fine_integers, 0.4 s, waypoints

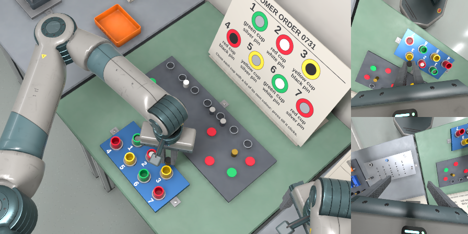R 662 38 216, 0 0 -100, 0 100 0, 128. L 455 346 80, 0 1 -100, -89 45 0, 17. Camera 323 -109 1267, 14 43 -89, 96 -30 1
66196,3793,21613,-10,-31392,34,12800,45468,34628,8043,-16376,26756,55,1681

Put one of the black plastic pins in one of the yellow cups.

66186,3814,21617,-12,-31410,23,12800,44558,33296,7441,-16415,26813,10,959
